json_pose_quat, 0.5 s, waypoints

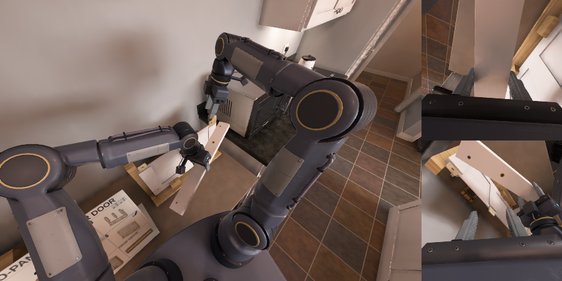R 450 -258 1251, 10 25 -96, -97 26 -3, 50. L 348 -158 1058, 1 -21 -98, 83 54 -11, 57. Base. Head -29 49. Camera 41 -39 1597, 58 -32 -75, -48 -88 0
{"right": {"position": [0.450, -0.258, 1.251], "rotation": [0.118, -0.605, 0.784, 0.069], "gripper": 0.050}, "left": {"position": [0.348, -0.158, 1.058], "rotation": [0.054, 0.469, 0.877, -0.089], "gripper": 0.057}, "base": [0.000, 0.000, 0.000], "head": [-0.500, 0.850]}

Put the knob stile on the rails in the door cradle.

{"right": {"position": [0.477, -0.229, 1.248], "rotation": [0.203, -0.363, 0.888, 0.194]}, "left": {"position": [0.408, -0.124, 1.137], "rotation": [0.068, 0.314, 0.930, -0.179], "gripper": 0.047}, "head": [-0.500, 0.849]}
